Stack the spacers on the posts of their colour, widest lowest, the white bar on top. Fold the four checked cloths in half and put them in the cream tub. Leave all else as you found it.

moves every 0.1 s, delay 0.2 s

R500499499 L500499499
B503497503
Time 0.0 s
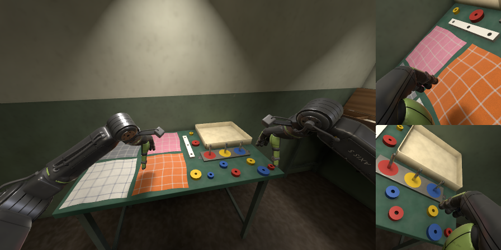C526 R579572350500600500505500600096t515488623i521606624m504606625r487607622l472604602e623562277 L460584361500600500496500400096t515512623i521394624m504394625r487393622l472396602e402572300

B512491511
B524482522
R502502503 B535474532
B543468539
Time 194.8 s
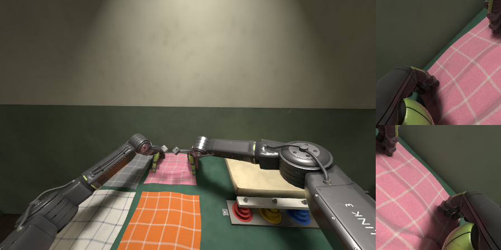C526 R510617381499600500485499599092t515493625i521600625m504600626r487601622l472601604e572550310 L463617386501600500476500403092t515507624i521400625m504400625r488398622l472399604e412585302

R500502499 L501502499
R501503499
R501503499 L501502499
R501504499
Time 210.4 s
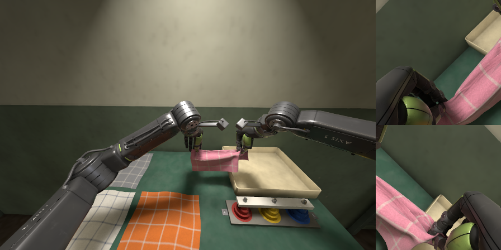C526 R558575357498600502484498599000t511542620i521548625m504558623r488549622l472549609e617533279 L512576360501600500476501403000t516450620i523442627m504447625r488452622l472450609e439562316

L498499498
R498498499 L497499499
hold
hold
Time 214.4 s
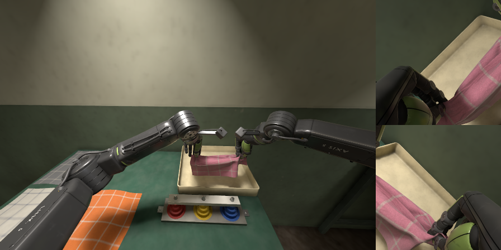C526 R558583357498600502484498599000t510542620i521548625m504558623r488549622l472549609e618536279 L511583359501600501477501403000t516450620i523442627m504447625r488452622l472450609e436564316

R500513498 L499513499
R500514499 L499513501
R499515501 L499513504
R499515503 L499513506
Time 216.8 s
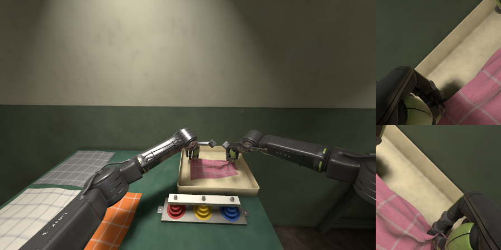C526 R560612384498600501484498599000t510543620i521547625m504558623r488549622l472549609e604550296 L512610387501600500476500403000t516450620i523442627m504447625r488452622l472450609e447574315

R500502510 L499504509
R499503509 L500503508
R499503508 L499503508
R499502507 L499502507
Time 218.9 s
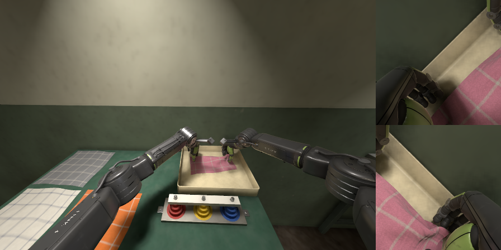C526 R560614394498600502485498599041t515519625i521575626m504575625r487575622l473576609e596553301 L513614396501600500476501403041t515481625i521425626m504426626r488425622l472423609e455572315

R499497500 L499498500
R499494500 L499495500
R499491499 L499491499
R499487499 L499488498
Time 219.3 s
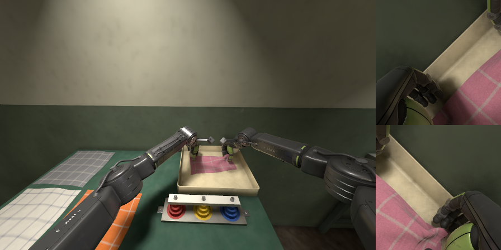C526 R560613395498600502484498599040t515519625i521575626m504575625r487575622l473577609e596553301 L513613397501600500476501403040t515481624i521426626m504426626r488425622l472423609e456571315

R499485499 L498486499e501490502
R499483499 L498483499
R499482499 L498482499
R499481498 L499482498
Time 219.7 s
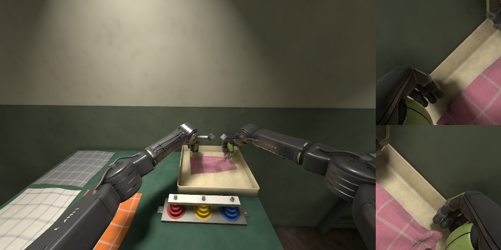C526 R560608395498600502485498599040t515519625i521575626m504575625r487575622l473577609e596551301 L513607397501600500476501403040t515481624i521426626m504426626r488425622l472423609e456567315

R499481498 L500482499
R500482499 L500483499
R499485499 L499485498
R498487499 L498487498
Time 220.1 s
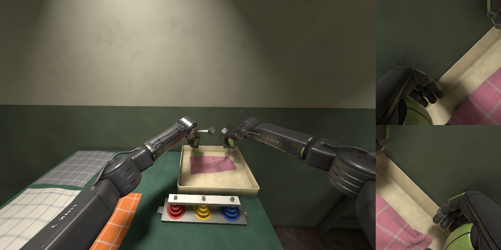C526 R560600395498600502485498599040t515519625i521575626m504575625r487575622l473577609e596548301 L513600397501600500476501403040t515481624i521426626m504426626r488425622l472423609e456564316

R499489499 L498490499
R499493499 L499494499
L499497499
hold
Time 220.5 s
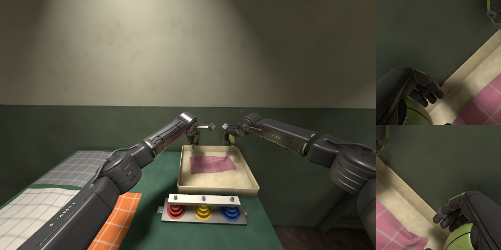C526 R560596395498600502484498599040t515519625i521575626m504575625r487575622l473577609e596546301 L513596397501600500476501403040t515481624i521426626m504426626r488425622l472423609e457562316

hold
hold
B498506500
B495516500
B492528499
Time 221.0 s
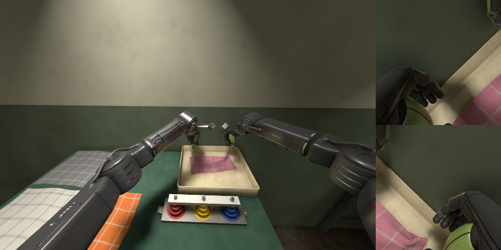C526 R560597395498600502485498599040t515519625i521575626m504575625r487575622l473577609e595546300 L512596397501600500476500403040t515481624i521426626m504426626r488425622l472423609e456562315

B489539500
B486548500
B484554500
B483559499
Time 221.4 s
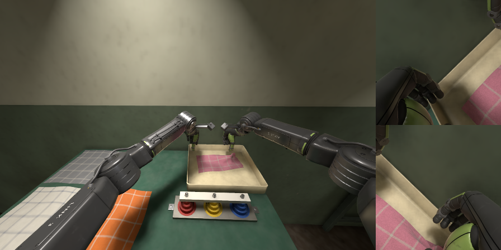C526 R559596395498600502484498599040t515519625i521575626m504575625r487575622l473577609e595546300 L512596397501600500476501403040t515481624i521426626m504426626r488425622l472423609e455562316

B482562499
B482562499
B483560500
B484557500
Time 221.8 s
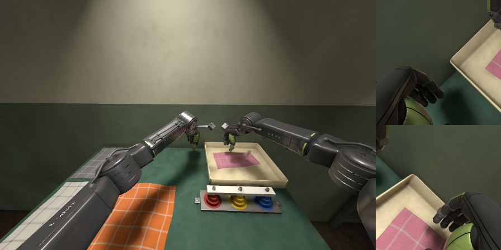C526 R560596395498600502484498599040t515519625i521575626m504575625r487575622l473577609e599546301 L513596397501600500476501403040t515481624i521426626m504426626r488425622l472423609e460562317

B485550500
B487542500
B491532500
B494521499
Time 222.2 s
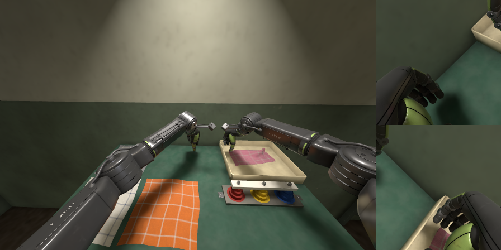C526 R561596395499600502485498599040t515519625i521575626m504575625r487575622l473577609e597546301 L513596397502600500476501403040t515481624i521426626m504426626r488425622l472423609e458562316

B497510500
hold
hold
hold
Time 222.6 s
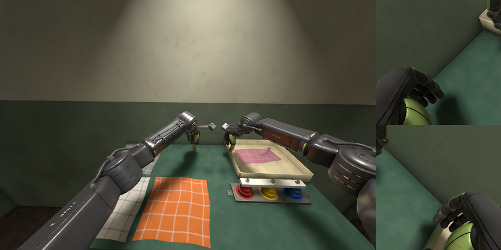C526 R561596395498600502485498599040t515519625i521575626m504575625r487575622l473577609e597546301 L513596397501600500476501403040t515481624i521426626m504426626r488425622l472423609e458562316

hold
hold
R494499492t500491500i500509500m500509500r500509500l500510500 L494499492t500509500i500491500m500491500r500491500l500491500
R491500486t500479500i500521500m500520500r500518501l500517498 L491500486t500521500i500479500m500480500r500482501l501483499
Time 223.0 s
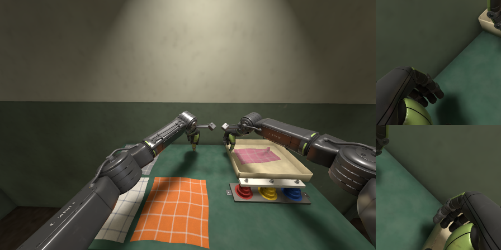C526 R560596395498600502485498599040t515519625i521575626m504575625r487575622l473577609e596546301 L513596397501600500476501403040t515481624i521426626m504426626r488425622l472423609e457562316

R488499481t500477500i500521500m500522500r500520501l500519497 L487500482t500524500i500479500m500479500r500480501l500481497
R485498478i500515500m500516500r500516499 L485500478i500484499m500484499r500484499
R483499474i500506499r500509499 L483500474l500494497
R481500471l500503499 L481500472m500497500r500496499
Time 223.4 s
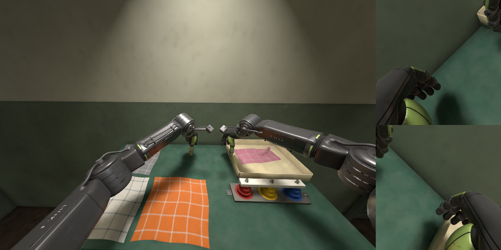C526 R555597388498600502485498599085t515496625i521597626m504597626r487596622l472596606e600544298 L508597390501600501476501403085t515504625i521403626m504404626r488404623l472404607e445566316

R479500469 L479500470
R478500467i500501500 L477500468
R477501465499499499500 L476500466e464506490
R477500463 L475501464
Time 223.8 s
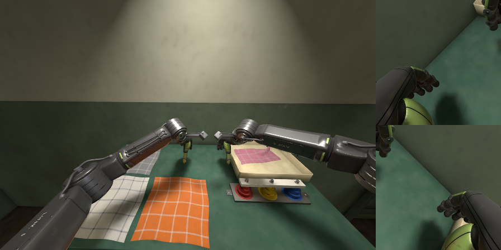C526 R547597375498600502485498599089t515495625i521599625m504599626r487600622l472599605e604541295 L499597378501600501477502403090t515506625i521401625m504401625r488400622l473404606e431571313

R475500462 L474501463
R475500462 L475501463
R475500462e496493501 L475501463
R475501462e493492503 L475501463
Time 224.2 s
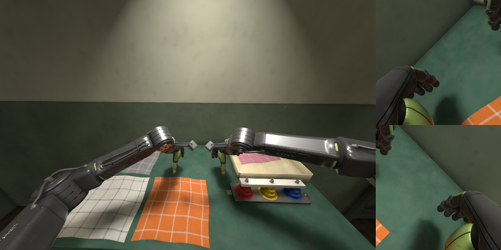C526 R536598360499600502484498599090t515495625i521599625m504599626r487600622l472599605e605539294 L489598363501600502477502403090t515506625i521401625m504401626r488400622l473404606e415574308

R475501462 L475500463
R476501463 L475501464
R478504465 L477505466
R480509468 L479509469
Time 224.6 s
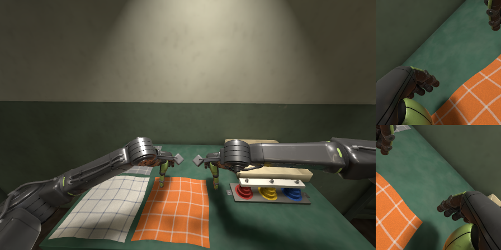C526 R526599344499600502484498599090t515495625i521599625m504599626r487600622l472599605e602537295 L478599347501600502477502403090t515506625i521401625m504401626r488400622l473404606e402576299

R483516474 L483516475
R487522480 L488521481
R492525486 L493524487
R496525492 L496524493
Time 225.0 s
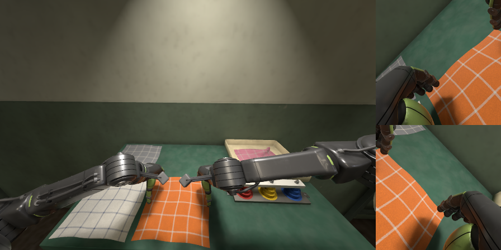C526 R518605333499600501484498599090t515495625i521599625m504599626r487600622l472599605e597539300 L470606336501600501477502403090t515506625i521401625m504401626r488400622l473404606e393578290

R499521497 L499521496
R500517498 L500516498
R501509499 L501509499
hold
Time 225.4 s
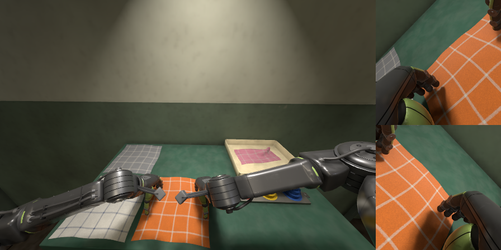C526 R517615331499600501484499599090t515495625i521599625m504599626r487600622l472599605e595545302 L469615335501600501476501403090t515506625i521401625m504401626r488400622l473404606e391582286

hold
hold
R500499499
hold
L502499500
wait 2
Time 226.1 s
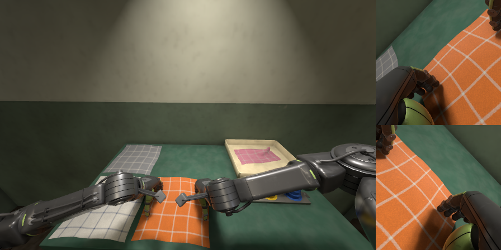C526 R517616331499600501484499599090t515495625i521599625m504599626r487600622l472599605e595546302 L469616335501600501477501403090t515506625i521401625m504401626r488400622l473404606e391583286

hold
R501500499 L501499500
R501501500 L501501502
R501502500 L501502502
R501503500 L500502501
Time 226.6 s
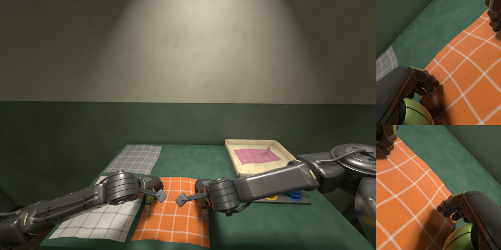C526 R517616331499600501484499599090t515495625i521599625m504599626r487600622l472599605e595546302 L470616335501600501477501403090t515506625i521401625m504401626r488400622l473404606e392583287

R501503499 L500502500
R500503499 L500503499
R500503499 L501503499
R500503499 L501502499
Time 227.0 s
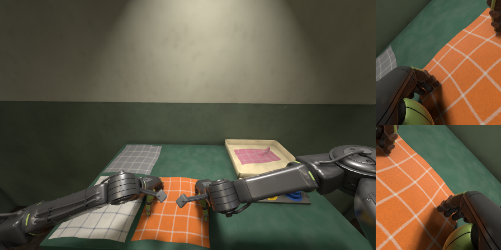C526 R517618331499600501484499599090t515495625i521599625m504599626r487600622l472599605e595547302 L470618336501600501476501403090t515506625i521401625m504401626r488400622l473404606e392584286

R501503499 L501503499
R501503499 Lt500499500
L500503499m500499500
Lt501499500
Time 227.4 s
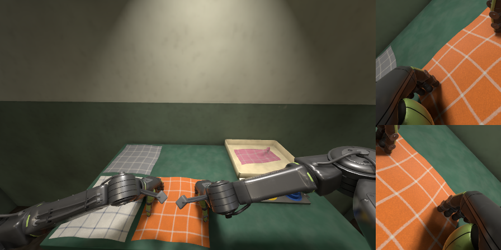C526 R517619331499600501484498599090t515494624i521599625m504599625r487600622l472599605e595548303 L470618336501600502477502403091t515507624i521401625m504401625r488400622l473404606e392584287

hold
Lt501498500
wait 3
Lt501498501
R501503499499500500500 L501503499
Lt501497501m501499501
Rt500505500i500495500m500495500r500495500l500496502 Lt501494500i500506500m500506500r500505500l499505502
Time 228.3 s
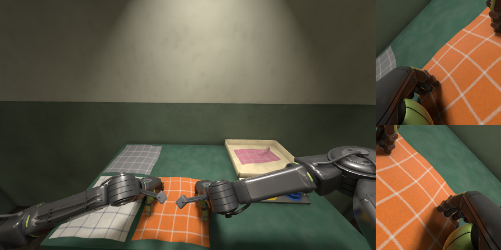C526 R517619331499600501484499599090t515494624i521599625m504599625r487600622l472599605e595548303 L470618336501600502477502403091t515506624i521401625m504401625r488400622l473404606e392584287

hold
Ri500495500l500496502 Lt500494500i500506500r500505500l500506502
Rt500506500i500495500m500494500r500495500l500496502 L500503499t500493500i500506500m500501500r500505500l500505501
R501503499t500507500i500495500l500496502 Lt500492501i500506501r500505500l500502500
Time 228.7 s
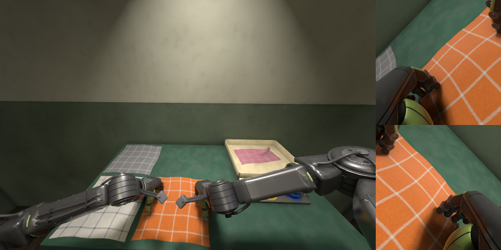C526 R517619331499600501484499599086t515496624i521594625m504599625r487595622l472595607e595548303 L470618336501600502477502403085t515504624i521407625m503402625r488405621l473412609e392584287

Ri500495500m500499501r500495500l500496501 Lt500495501i500506500r500505500l499500499
Rt500503501i500495500r500495500l500496501 Lt500498501i500505500r500505500l499497498
Ri500495500r500495500l500496500 Lr500505500l499497498
Ri500495500r500495500 L500504499500500500500i500506500r500505500l499497498
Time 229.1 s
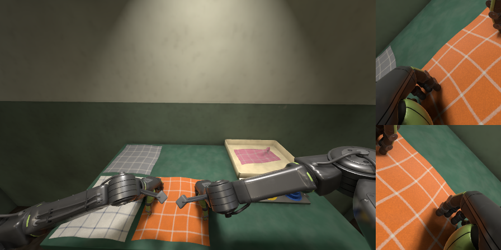C526 R517619332499600501484499599079t515498624i521587625m504598625r487589622l473586610e595548303 L470618336501600501477502403081t515503624i521413625m503401625r488412621l474418611e392584287

Ri500495500r500495500l499501499 Lt500499500r500505500l499492498
Rt500501500i500495500r500495500 L500503499i500505500r500505500
R501503499i500495500r500495500l499503498 L500503499i500505500r500505500
Ri500495500r500495500l499503498 Lr500505500
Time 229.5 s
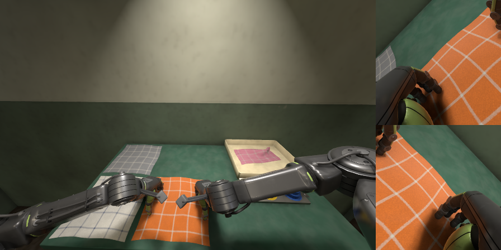C526 R517619332499600501484499599077t515498624i521582625m504598625r487583622l473583611e595548303 L470618336501600501477502403079t515503624i521416625m503402625r488418621l473412610e392584287

Ri500495500r500495500l499508498 Li500505500r500505500
Rt500501500i500495500r500495500 Li500505500r500505500
Ri500495500r500495500 Lr500505500
Ri500495500r500495500 Li500505500r500505500
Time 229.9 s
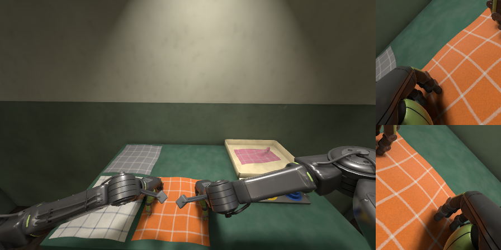C526 R517619332499600501484498599075t515498624i521579626m504598625r487577622l472588610e595548303 L470618336501600502477502403079t515503624i521417625m504402625r488424622l472410609e392584287

Ri500494500r500495500 Lt500489502m500503501r500490500
Rr500495500 Lt501472501i500513499m501508501l500501500
Rt500504501i500498500r500505500 Lt502456496i499520497m501512500
Rt501519501i500491498m500496500r500511500l500499500 Lt503454494i499518497m501514500r500497500l500502501
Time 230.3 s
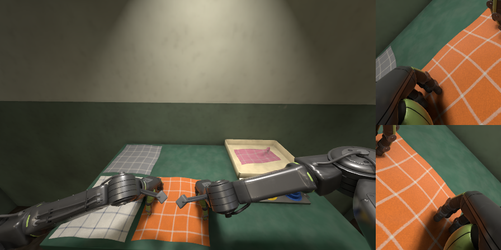C526 R517619332499600502484498599075t515497624i521578626m504597626r487571622l472590609e595548303 L470618336501600502477502403074t515501625i521422625m504403625r488419622l473410609e392584287

Rt502535498i499482496m500491499 Lt503458491i500514497m500513499r500504500l500503501
Rt503546493i499478494m500487499l500498501 L500503502t504466486i500518495m500518497r500515500
R501504501t503544491i499483495m500486499r500499500l500497501 Lt502482491i500517495m500519497r500518500l500501500
R501503502t504539488i500484496m500484499r500490500 L500502499t501488494i499516495m500517497r500515500
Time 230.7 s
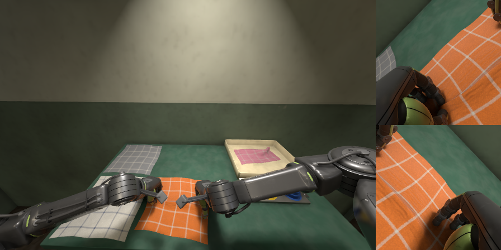C526 R517618331499600500484500599046t515515625i520562622m504590625r487581622l472589609e595547303 L470618336501600502477502403010t517455618i521442622m504419624r488421622l472413610e392584287

Rt502519491i500485497m500483498r500485500l500499500 Lt502489495i499518494m500509499r500510500
Ri500484496m500483498r500486500 L500502499t502487494i499519493m500506500r500507500l500501500
R501503497t502516493i499482494m500486498r500489500 L500503499t503486493i500520492m500505500r500506500
Rt502517492i498480493m500491499r500492500l500499500 Lt504485493i500521492m500505500r500505500
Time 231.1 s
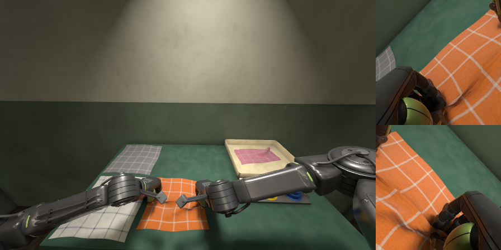C526 R517619331499600501484499599006t516542618i522554623m504573623r487568622l472587610e595548303 L470618336502600502476502403000t515453617i519444624m504437622r488438622l472413610e392584286

Rt503518492i496480493m500493500r500493500 Lt505484492i502522492m500504500r500505500
Rt504519491i496478491m500493499r500494500 Lt505483492i500522491m500504500r500504500
Rt505521490i498477490m500493499r500495500 Lt505484492i498520491m500504499r500505500
Rt505523489i497477490m500493499r500495500l500499500 Lt506483491i498520491m500505499r500504500
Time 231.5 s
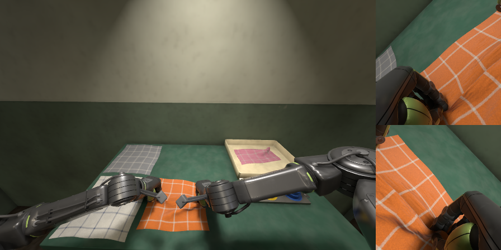C526 R517619332499600501484499599001t514542619i521552625m504565623r487558622l472586610e595548302 L470618337502600502477503403000t513449617i521450624m504442622r488444622l472415610e392584286

Rt506524488i497476489 Lt502513508i500495502m500500503r500506500l500503499
Rt506525487i497476488m500493498r500496500 Lt503512508r500506500
Rt507527486i497475487m500493498 Lt503510506m500501502l500503500
Rm500493498r500497499 Lt503506505m500504501l500505500
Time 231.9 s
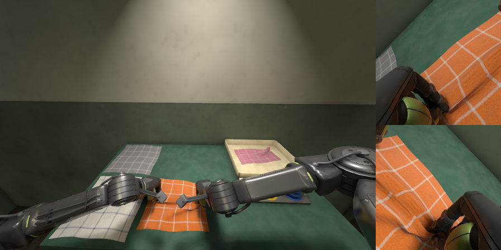C526 R517619332499600502484498599000t512541620i521550626m504563623r487553622l472585610e595548303 L470618337502600502477503403000t512451620i521449625m504442625r488450622l473417609e392584286

Rm501492498 Lt503506504l500506500
Rt508527486 Lt503504503m500499500l500504500
Ri497476487r500499500 Lt503503502l500505500
Ll500505500
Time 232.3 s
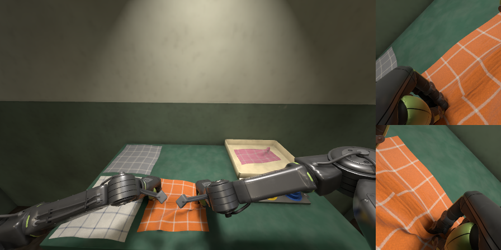C526 R517619332499600501484498599000t512542620i521550625m504562623r487551621l472585610e595548303 L470618337501600503477503403000t513451622i521446626m504443625r488453622l472423609e392584286

Rt508528485 Lt503502502i499502499m500501500r500498500l500506500
Lt504491495i499511496m500505498r500497500l500515500
R500503497 L500504497t506478487i498519492m501509496l500520500
R500501497 L500502497t508470480i498524489m501512495r500499500
